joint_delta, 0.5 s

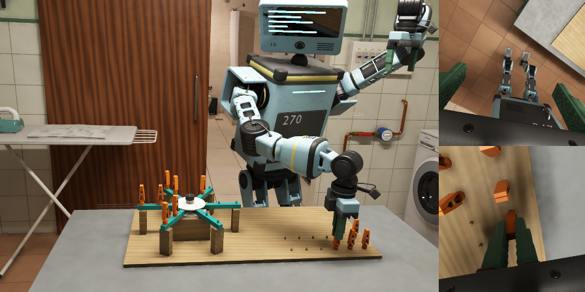R joints 84 27 -70 56 -110 89 -43, 608 -274 923, 0 0 -100, 93 -37 0, 11. L joints 143 28 -85 82 124 -116 63, 404 154 1373, 0 0 -100, 0 -100 0, 110. Torso joints 494. Base. Camera 1293 -1052 1445, -84 47 -27, 47 88 4

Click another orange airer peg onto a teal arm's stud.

R514557509598520543505489 L500499500500500500501500 B500500500
